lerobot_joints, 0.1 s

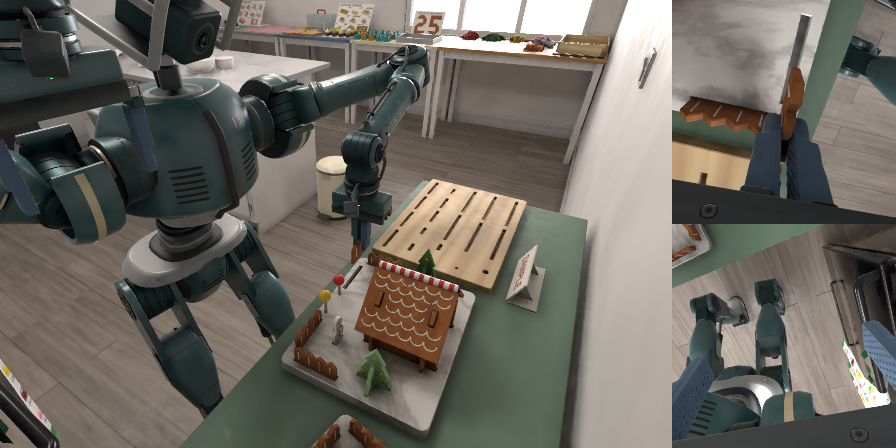R joints 157 55 -106 112 -39 112 -118, 270 -240 393, 0 0 -100, 0 -100 0, 110. L joints 116 50 -118 134 96 -74 -1, 321 178 92, 1 1 -100, -98 -18 -1, 6. Torso joints 364. Base. Camera 700 -355 573, -54 64 -55, 77 64 -1
{"right_j1.pos": 157.3, "right_j2.pos": 55.4, "right_j3.pos": -106.4, "right_j4.pos": 112.3, "right_j5.pos": -39.1, "right_j6.pos": 112.0, "right_j7.pos": -118.3, "right_grip.pos": 100, "left_j1.pos": 115.8, "left_j2.pos": 50.1, "left_j3.pos": -118.0, "left_j4.pos": 134.1, "left_j5.pos": 96.2, "left_j6.pos": -73.9, "left_j7.pos": -0.6, "left_grip.pos": 6, "t1.pos": 364.2, "forward.pos": 0.0, "left.pos": 0.0, "turn_left.pos": 0.0}

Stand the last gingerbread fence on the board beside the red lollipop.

{"right_j1.pos": 157.3, "right_j2.pos": 55.4, "right_j3.pos": -106.4, "right_j4.pos": 112.3, "right_j5.pos": -39.1, "right_j6.pos": 111.9, "right_j7.pos": -118.3, "right_grip.pos": 100, "left_j1.pos": 112.1, "left_j2.pos": 43.1, "left_j3.pos": -117.8, "left_j4.pos": 131.7, "left_j5.pos": 93.7, "left_j6.pos": -70.3, "left_j7.pos": 4.4, "left_grip.pos": 0, "t1.pos": 364.1, "forward.pos": 0.0, "left.pos": 0.0, "turn_left.pos": 0.0}
